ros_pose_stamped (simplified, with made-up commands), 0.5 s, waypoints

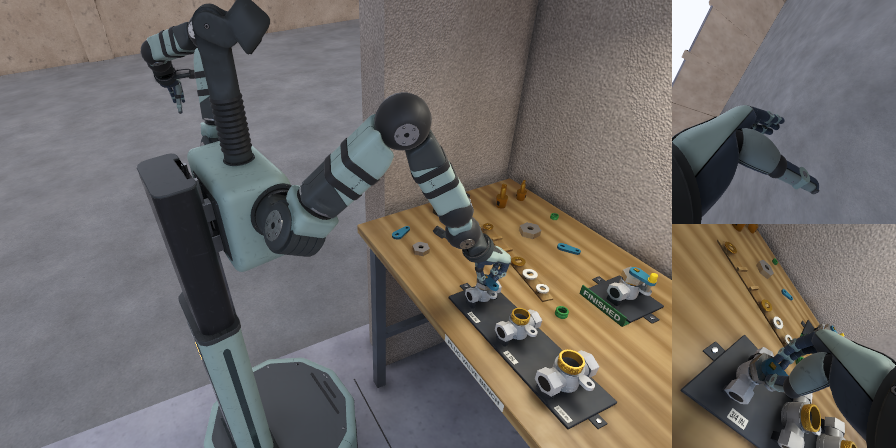R 468 -375 90, 1 -3 -100, 99 -15 1, 15, tips 13 24 104, 19 52 105, 6 52 105, -8 36 47. L 74 630 319, 0 3 -100, -31 -95 -2, 81, tips 13 10 103, 18 -89 104, 3 -89 105, -11 -90 102. Base. Camera -192 -861 810, 39 71 -58, 85 -52 -7
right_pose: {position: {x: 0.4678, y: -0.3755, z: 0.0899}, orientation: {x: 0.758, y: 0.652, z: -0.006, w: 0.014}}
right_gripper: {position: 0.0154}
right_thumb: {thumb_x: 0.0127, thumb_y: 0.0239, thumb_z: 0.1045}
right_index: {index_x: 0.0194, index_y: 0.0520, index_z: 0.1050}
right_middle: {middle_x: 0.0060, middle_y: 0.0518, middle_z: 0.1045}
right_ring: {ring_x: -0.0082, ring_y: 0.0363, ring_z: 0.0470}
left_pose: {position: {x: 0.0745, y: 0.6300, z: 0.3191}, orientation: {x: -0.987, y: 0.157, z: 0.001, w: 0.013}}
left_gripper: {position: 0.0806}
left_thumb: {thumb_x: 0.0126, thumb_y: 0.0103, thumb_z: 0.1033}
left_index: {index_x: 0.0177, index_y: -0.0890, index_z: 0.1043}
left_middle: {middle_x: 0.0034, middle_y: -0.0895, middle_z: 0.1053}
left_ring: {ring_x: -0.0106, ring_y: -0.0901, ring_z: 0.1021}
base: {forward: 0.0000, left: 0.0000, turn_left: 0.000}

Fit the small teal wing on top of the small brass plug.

right_pose: {position: {x: 0.4729, y: -0.3755, z: 0.0889}, orientation: {x: 0.671, y: 0.741, z: -0.007, w: 0.009}}
right_gripper: {position: 0.0005}
right_thumb: {thumb_x: 0.0162, thumb_y: 0.0518, thumb_z: 0.0934}
right_index: {index_x: 0.0175, index_y: 0.0376, index_z: 0.0993}
right_middle: {middle_x: 0.0050, middle_y: 0.0397, middle_z: 0.0993}
right_ring: {ring_x: -0.0082, ring_y: 0.0364, ring_z: 0.0470}
left_pose: {position: {x: 0.0749, y: 0.6297, z: 0.3191}, orientation: {x: -0.987, y: 0.157, z: 0.001, w: 0.013}}
base: {forward: -0.0001, left: 0.0001, turn_left: 0.000}
